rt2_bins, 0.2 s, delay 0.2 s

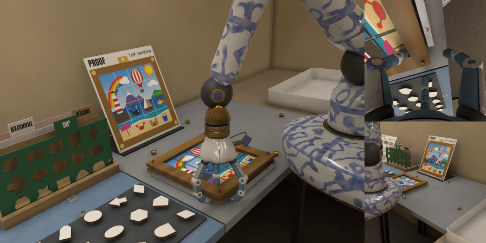R 233 342 855, -7 7 -100, -75 65 10, 81, tips 0 -47 146, 43 25 147, -43 25 146. Base. Camera -231 837 1321, 71 -60 -37, -66 -75 -6

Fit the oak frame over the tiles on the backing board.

0 129 128 136 128 128 128 102 128 130 127 126 127 128 130 126 128 128 128 128
